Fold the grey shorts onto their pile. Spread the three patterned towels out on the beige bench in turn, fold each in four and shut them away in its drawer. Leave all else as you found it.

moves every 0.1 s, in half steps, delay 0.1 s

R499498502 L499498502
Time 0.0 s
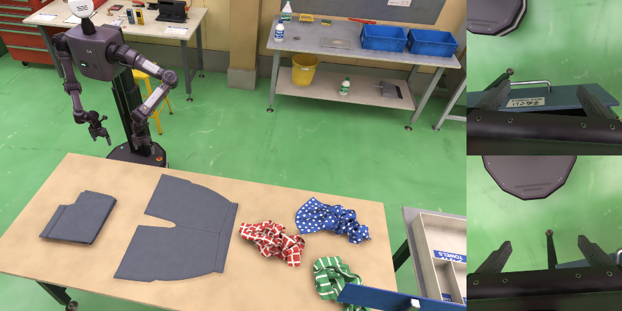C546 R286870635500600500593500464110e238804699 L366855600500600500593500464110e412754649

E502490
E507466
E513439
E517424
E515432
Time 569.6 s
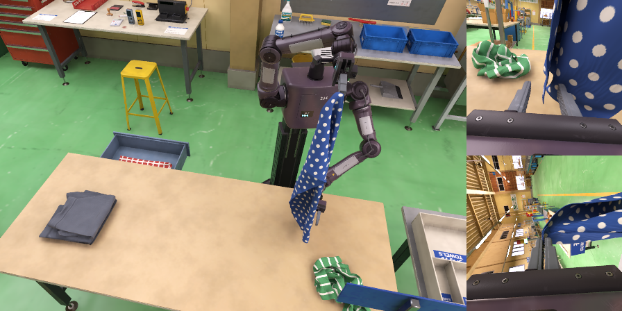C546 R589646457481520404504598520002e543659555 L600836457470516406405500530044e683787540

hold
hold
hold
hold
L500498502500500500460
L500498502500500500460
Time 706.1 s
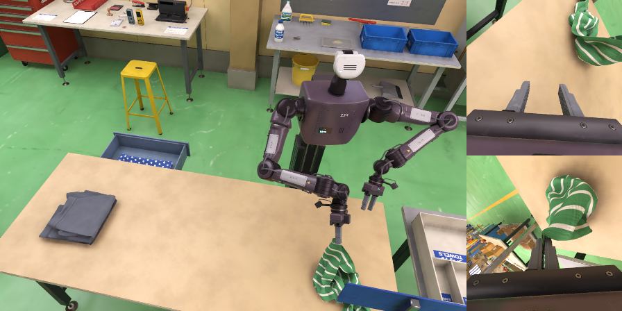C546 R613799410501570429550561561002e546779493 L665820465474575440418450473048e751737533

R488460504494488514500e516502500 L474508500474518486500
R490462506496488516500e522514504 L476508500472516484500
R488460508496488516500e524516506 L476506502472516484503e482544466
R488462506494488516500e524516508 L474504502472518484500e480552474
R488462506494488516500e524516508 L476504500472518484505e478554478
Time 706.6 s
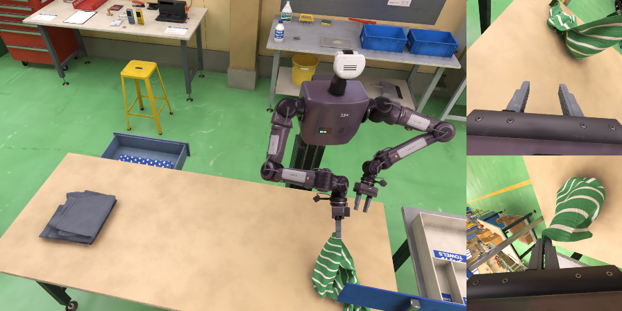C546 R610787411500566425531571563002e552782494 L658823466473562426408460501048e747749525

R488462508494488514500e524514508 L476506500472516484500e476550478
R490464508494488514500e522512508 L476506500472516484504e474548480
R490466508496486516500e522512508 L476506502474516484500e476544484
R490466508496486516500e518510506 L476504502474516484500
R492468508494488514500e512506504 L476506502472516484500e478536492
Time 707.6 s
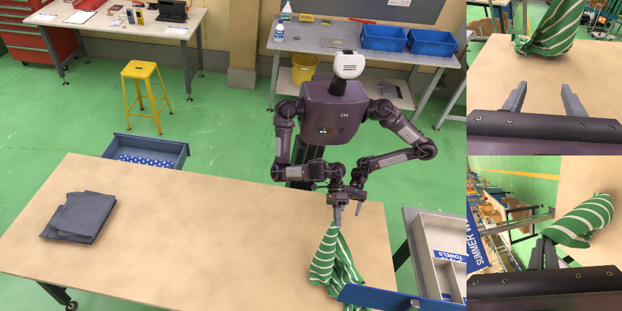C546 R606771413501559419495581559002e563789500 L646827465461532413409499541057e736769519

Re494496498
hold
hold
hold
L498498502
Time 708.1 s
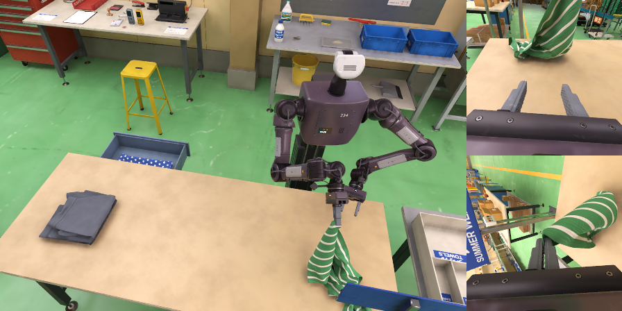C546 R606770413501559419495581559002e563789500 L646827465461531413409500541057e736769519

L496498502
hold
hold
L498498502
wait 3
Re490498500
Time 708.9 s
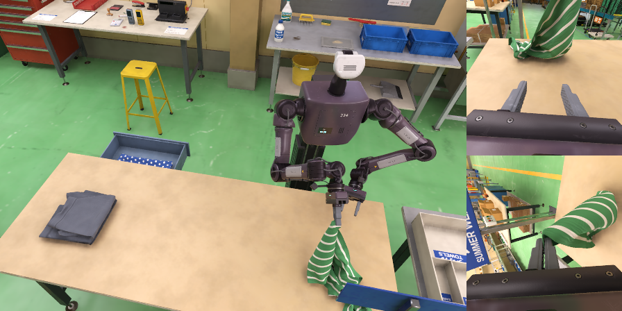C546 R606771413501559419495581558002e563789500 L646827465461531413409500541057e736769519

Re478502506
Re470504510
Re468504510
Re468502510
Re472502510
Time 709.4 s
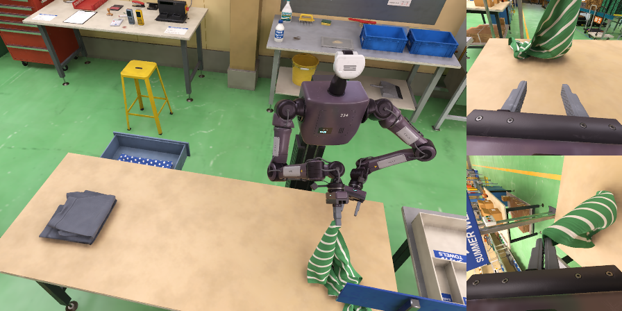C546 R606770413501559419495581559002e558790502 L646827465461531413409500541057e736769519

Re474500508
Re476500508
Re478500506
Re482498504
Re484498502
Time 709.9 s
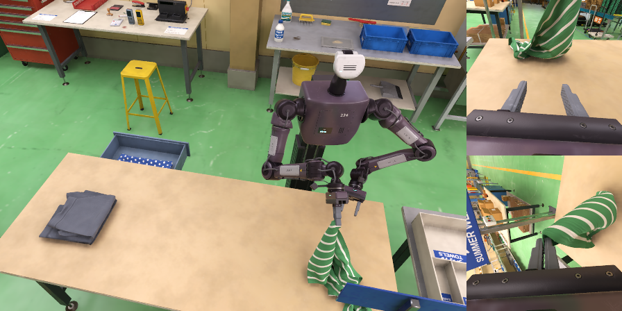C546 R606770413501559419494581559002e552791505 L646827465461531413409500541057e736769519

Re484496500
hold
Re490494494
hold
Re492490492
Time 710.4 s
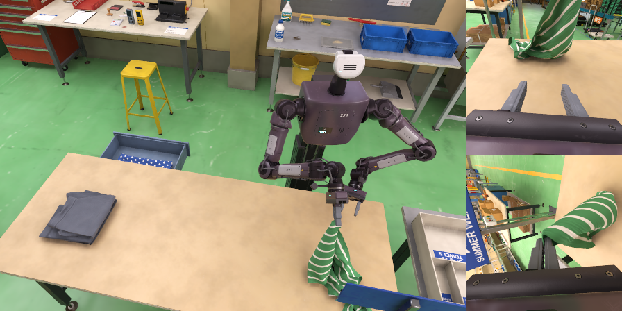C546 R606770413502559419494581559002e549790505 L646827465461531413409500541057e736769519

hold
Re498490488
hold
Re504488484
hold
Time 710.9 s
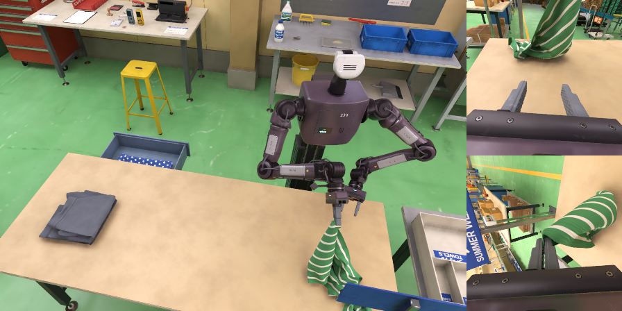C546 R606771413501559419495581558002e547787502 L646827465461531413409500541057e736769519

Re508486480
hold
Re508488484
hold
hold
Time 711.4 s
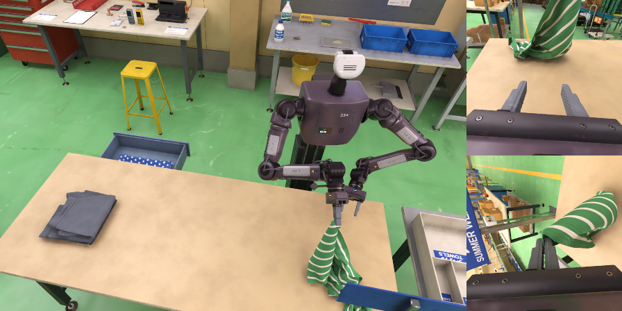C546 R606770413501559419495581558002e548785499 L646827465461531413409500541057e736769519

hold
hold
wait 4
Re502510510
Re500516518
Re500516520
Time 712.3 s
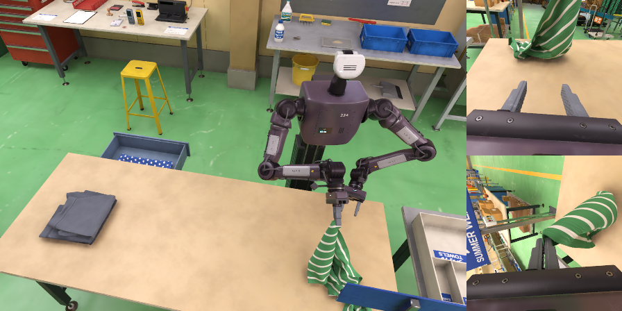C546 R606770413501559419495581559002e548785499 L646827465461531413409500541057e736769519

Re502516518
Re504516516
Re506514512
Re508510510
Re508508510
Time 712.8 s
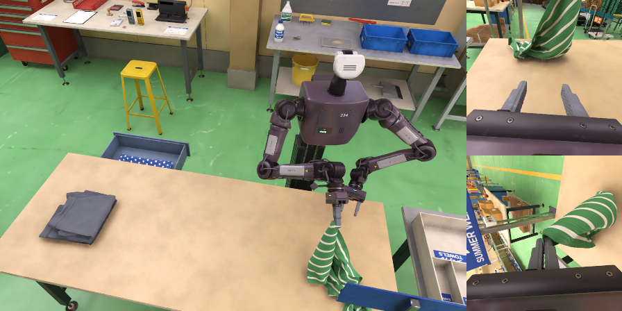C546 R606770413501559419495581559002e547789504 L646827465461531413409500541057e736769519

hold
Re514508504
hold
Re518504500
hold
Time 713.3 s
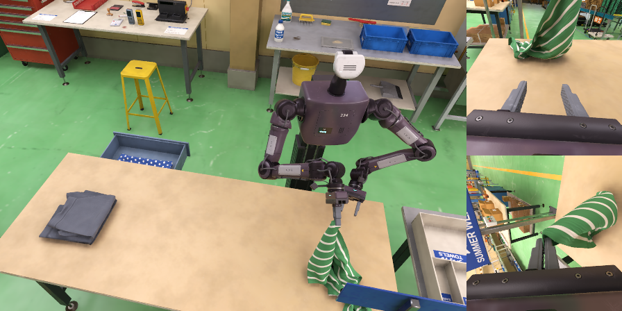C546 R606770413501558419495581558002e550791505 L646827465461531413409500541057e736769519

Re518502496
hold
Re520498490
hold
Re524494486
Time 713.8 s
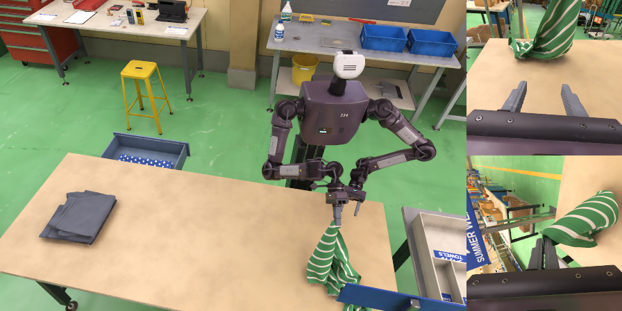C546 R606770413501558419495581558002e554791504 L646827465461531413409500541057e736769519

R496488502496500504500
R490454500484498508500
R482424498474496514500
R480412498468494516500
R482412498466494514500
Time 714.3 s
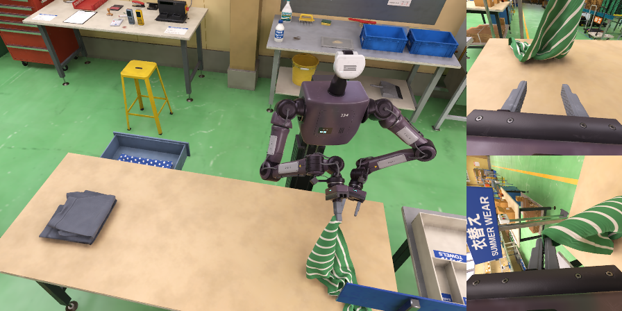C546 R604757413499543410486589543002e545782497 L646827465461531413409500541057e736769519

R484414500466494514500e408400465
R486416500468494514500e410384471
R486418502468494516500e410364481
R488422504468494516500e414352497
R490428504470494514500e430352511
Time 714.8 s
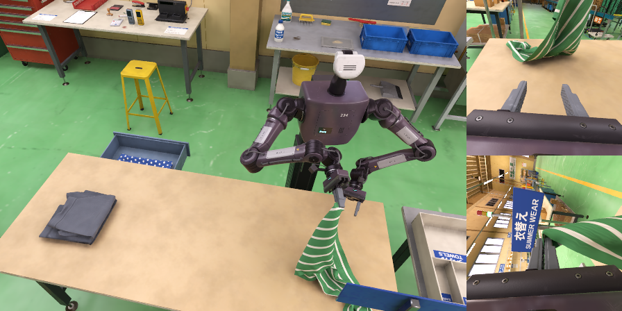C546 R600734412500513401471595512002e521750491 L646827465461531413409500541057e736769519

R490434504474494512500e450362520
R490434506484496520500e480424512
R492434506494498530500e506498494
R496436506500500536500e530528474
R496434506500500538500e538522468
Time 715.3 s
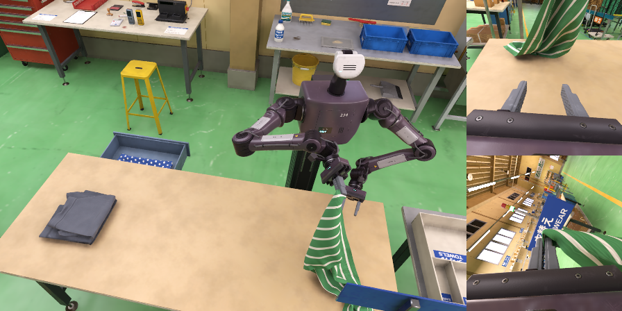C546 R598717413502501400450587500002e517736491 L645827465461531413409500541057e736769519

R494434508500500536500e540508466
R492436508500500536500e540494472
R494434510500500536500e540476474
R496434510500500536500e532458478
R496438510500500536500e504420500
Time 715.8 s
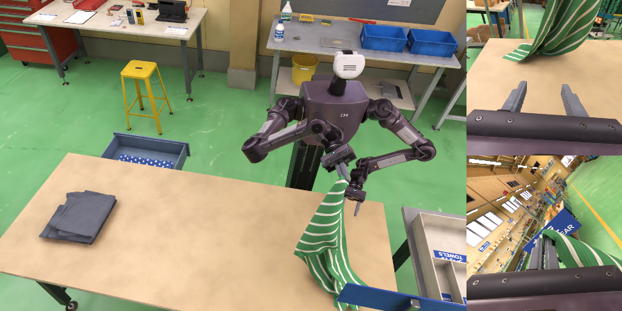C546 R596701413503501400426567499002e526735484 L645827465461531413409500541057e736769519

R496440508500500536500e486394518
R492440510500500536500e482404528
R492442510500500536500e490424526
R494444510500500536500e498442520
R496446508500498536500e502452518
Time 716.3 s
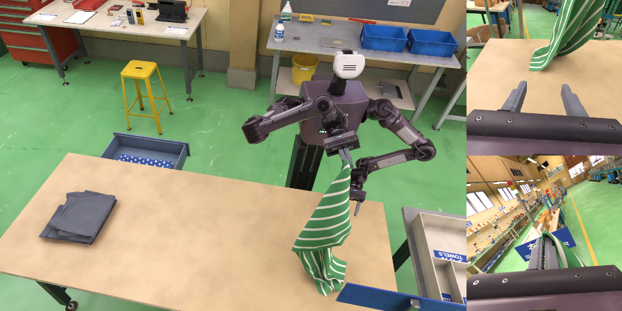C546 R595683415502502400406534499002e525708489 L645827465461531413409500541057e736769519

R498450508502498536500e500456520
R498452508500498536500e502454524
R498454510500500536500e500454526
R496454510500500536500e502456526
R496458510500498536500e500462526
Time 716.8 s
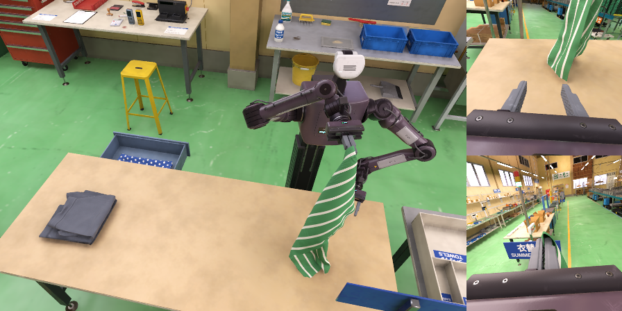C546 R594670416502503400400500498002e526695496 L646827465461531413409500541057e736769519

R496462508500498536500e500462528
R496466508502498536500e502460532
R498468510504496536500e502460536
R498470510504496536500e504470528
R498470510504496536500e506480516
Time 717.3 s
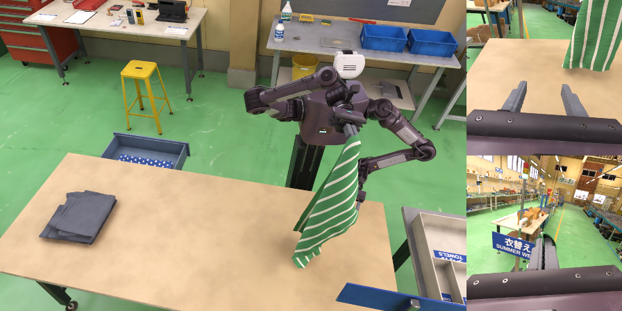C546 R594662418503506400405469496002e526686504 L645827465461531413409500541057e736769519

R498472510504496536500e508484510
R498472510504496536500
R498474512504496536500
R500474512504494538500
R500476512504494538500
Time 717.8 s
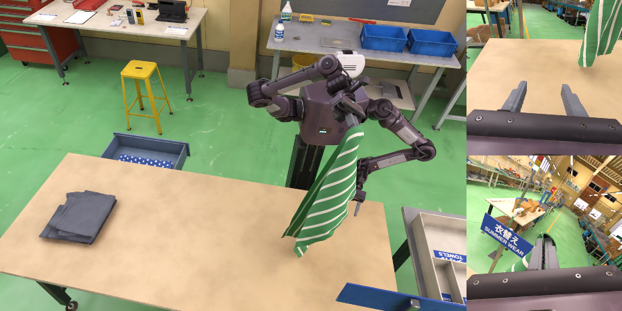C546 R593655420504511401422439490002e528681507 L646827465461531413409500541057e736769519

R500478514504496536500
R500480514506496536500
R500480512506496536500e516472526
R500482512504496536500e514466540
R500482516504496536500e516468542
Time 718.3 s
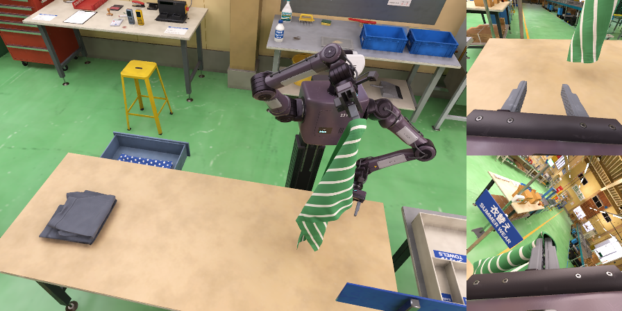C546 R594649422503517402451414483002e533673514 L646827465461531413409500541057e736769519

R500486516504496536500e516476530
R498488512504496536500e516484518
R498494508504496524500
hold
hold
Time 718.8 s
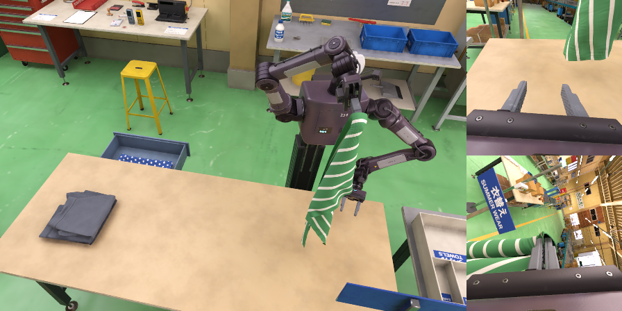C546 R594647425502521402474406479002e536669520 L646827465461531413409500541057e736769519

hold
hold
hold
hold
R500500504
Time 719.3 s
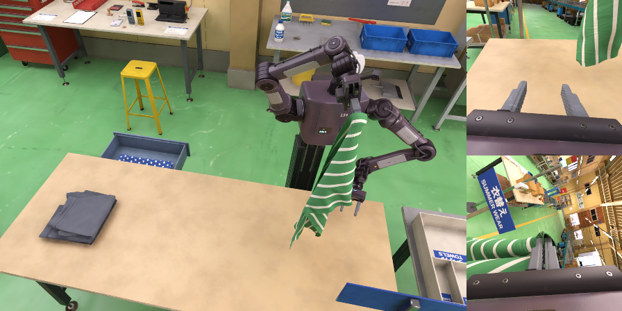C546 R594647425502521402474406479002e536669520 L646827465461531413409500541057e736769519

hold
hold
hold
hold
hold
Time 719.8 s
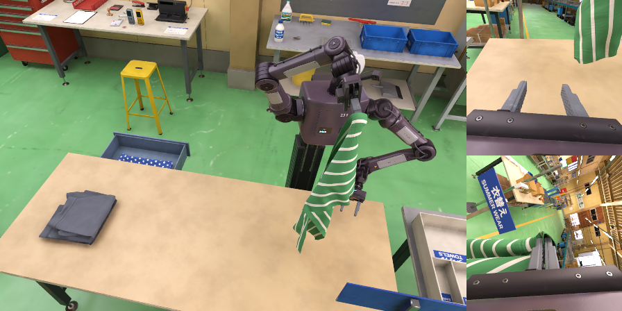C546 R594647425502521402474406479002e536669520 L646827465461531413409500541057e736769519

hold
hold
hold
hold
hold
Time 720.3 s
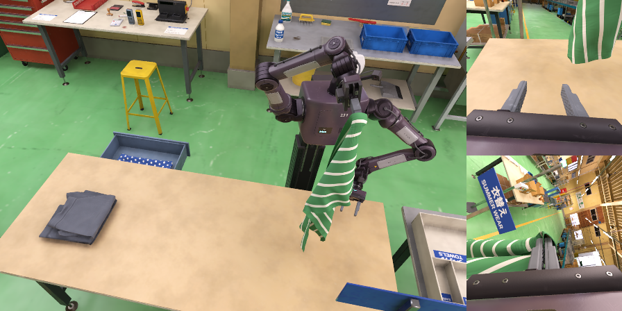C546 R594647425502521402474406479002e536669520 L646827465461531413409500541057e736769519

hold
hold
hold
hold
hold
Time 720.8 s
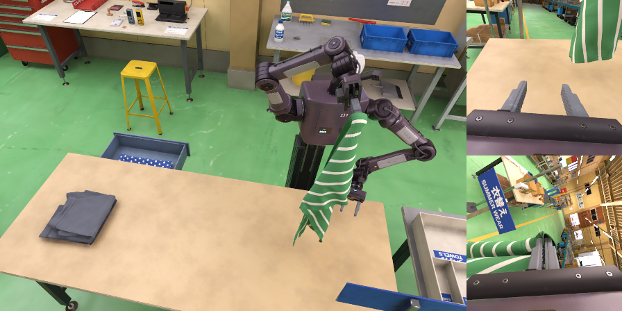C546 R594647425502521402474406479002e536669520 L646827465461531413409500541057e736769519

hold
hold
hold
hold
hold
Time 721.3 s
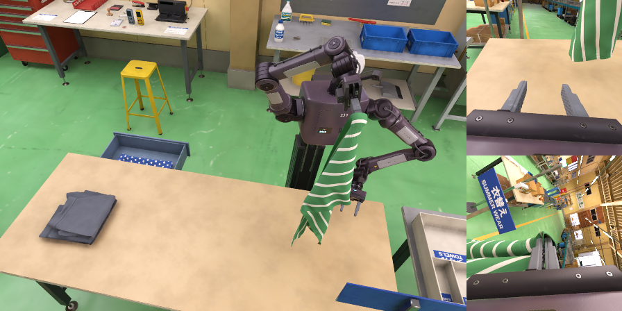C546 R594647425502521402474406479002e536669520 L646827465461531413409500541057e736769519

hold
hold
hold
hold
hold
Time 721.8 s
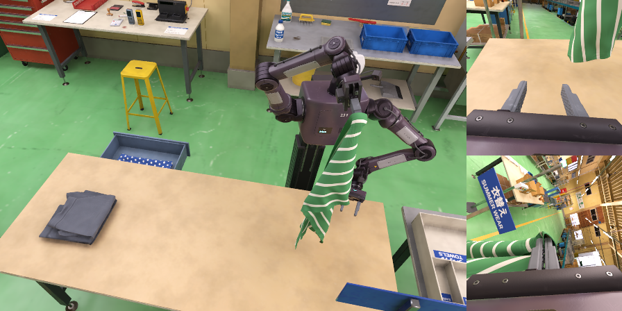C546 R594647425502521402474406479002e536669520 L646827465461531413409500541057e736769519

hold
hold
hold
hold
hold
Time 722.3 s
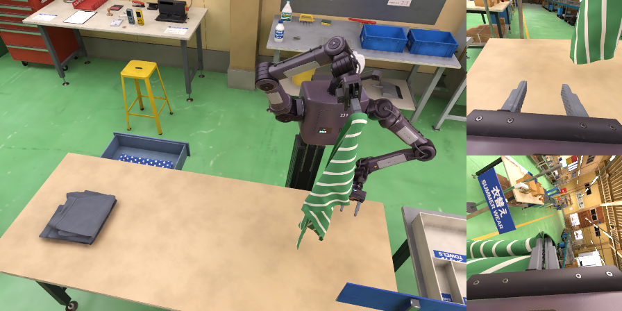C546 R594647425502521402474406479002e536669520 L646827465461531413409500541057e736769519

hold
hold
hold
hold
hold
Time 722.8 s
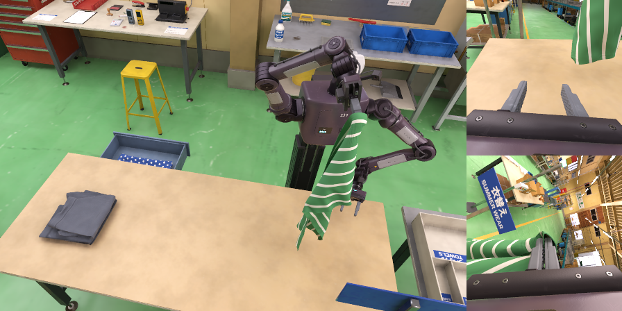C546 R594647425502521402474406479002e536669520 L646827465461531413409500541057e736769519

hold
hold
hold
hold
hold
hold
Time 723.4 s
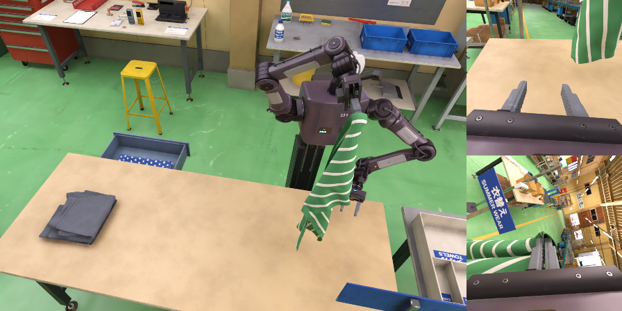C546 R594647425502521402474406479002e536669520 L646827465461531413409500541057e736769519

hold
hold
hold
hold
hold
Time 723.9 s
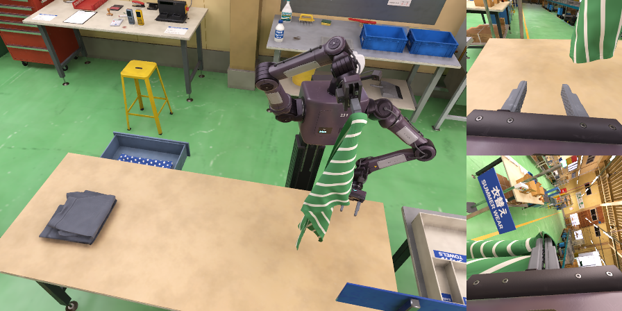C546 R594647425502521402474406479002e536669520 L646827465461531413409500541057e736769519

hold
hold
hold
hold
hold
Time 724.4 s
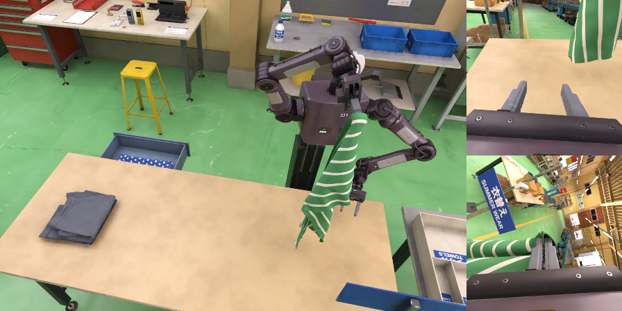C546 R594647425502521402474406479002e536669520 L646827465461531413409500541057e736769519

hold
hold
hold
hold
hold
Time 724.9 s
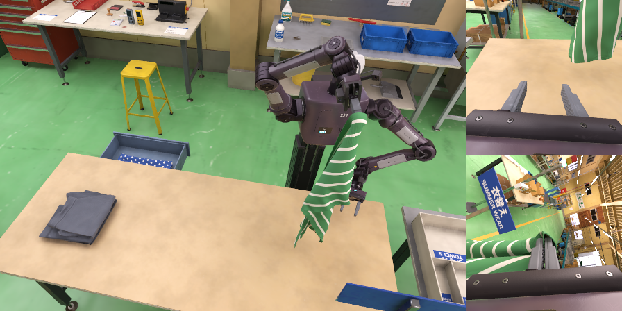C546 R594647425502521402474406479002e536669520 L646827465461531413409500541057e736769519

hold
hold
hold
hold
hold
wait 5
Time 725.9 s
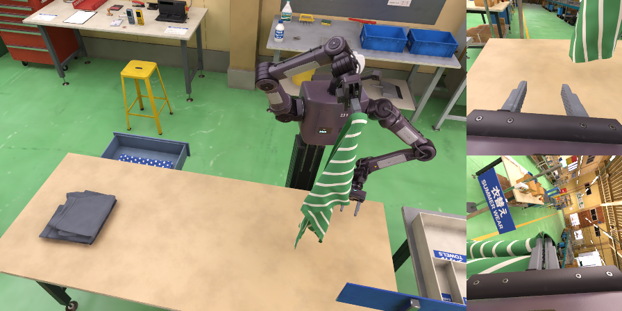C546 R594647425502521402474406479002e536669520 L646827465461531413409500541057e736769519

hold
hold
hold
hold
hold
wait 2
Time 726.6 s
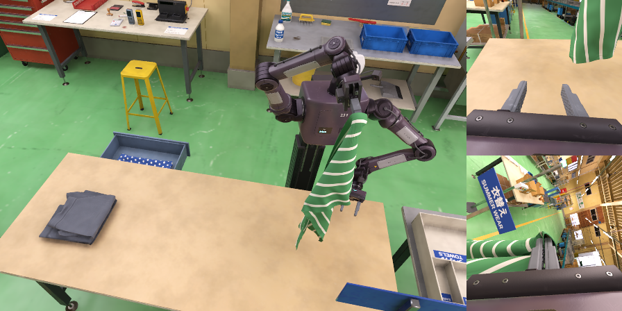C546 R594647425502521402474406479002e536669520 L646827465461531413409500541057e736769519

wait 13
R498498504500502496500
R498498504500508468500
R500498502501514436500
R500498502501516424500
R498500502501516422500e500500500
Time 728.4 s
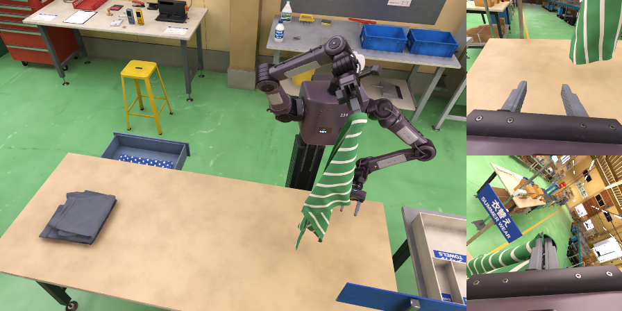C546 R594647425501521402444419482002e536669518 L646827465461531413409500541057e736769519

R498498504501516420500
R498496506501518420500
R498498504501518420500e502498502
R498500502501518420500
R498498504501518422500e498502496
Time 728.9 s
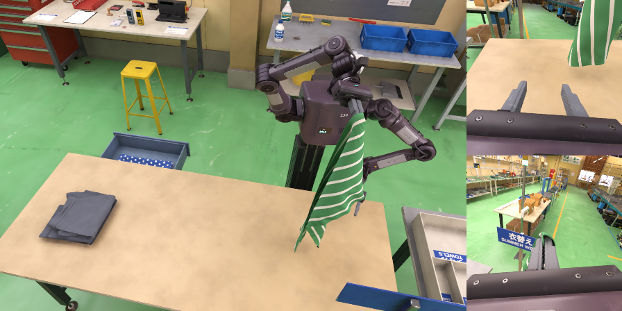C546 R594647424501521402402481495002e536669518 L646827465461531413409500541057e736769519

R498500504501516420500
R498498504501516420500e500498504
R498500502501518420500
R500498504501518422500
R500498504501516422500e502498502
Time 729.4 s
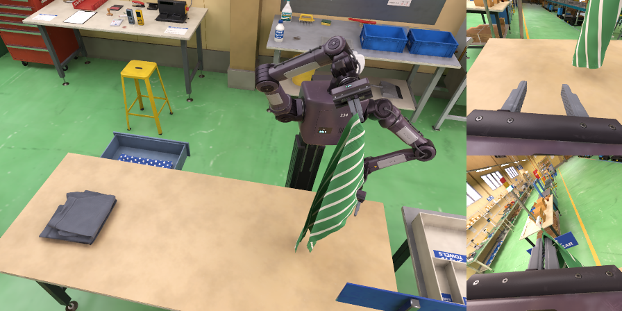C546 R594647425501521402421560512002e536670517 L645827465461531413409500541057e736769519

R498498502501516420500
R498498504501518420500e500502494
R498500504501518420500e502498502
R498500504501518420500
R498498504501516420500e500502494
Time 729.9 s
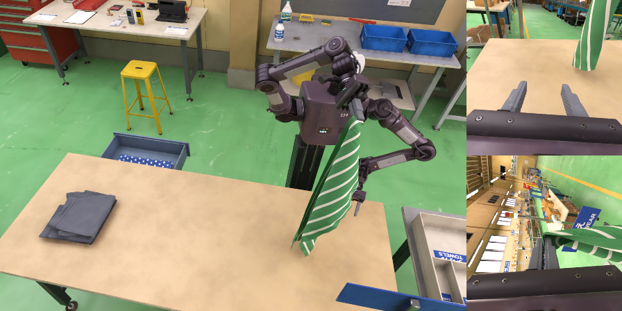C546 R594647425501521402479596520002e536669518 L646827465461531413409500541057e736769519

R498498502501516420500e500498502
R498498504501516420500e502498504
R498498506501516420500
R498498504501518422500e502502494
R498498502501518420500e504496504
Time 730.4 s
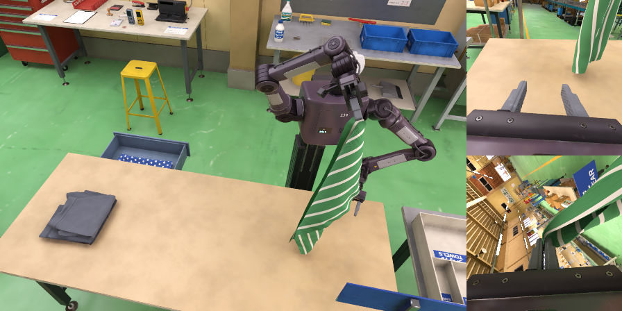C546 R594647425501521402554582518002e536670518 L646827465461531413409500541057e736769519

R500498504501516420500
R500498504501516420500
R498500502501516420500e502498500
R498500502501516426500
R498498506500510454500
